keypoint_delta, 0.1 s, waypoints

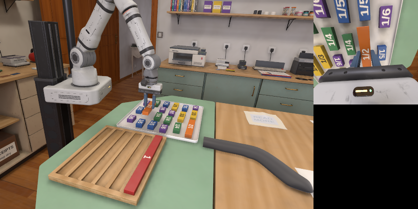R -16 377 915, -1 100 1, -97 -1 25, 29. Base. Camera 1295, 2 37 93, 100 -6 0

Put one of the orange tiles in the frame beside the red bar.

R501488431491499502510499496 B500500501
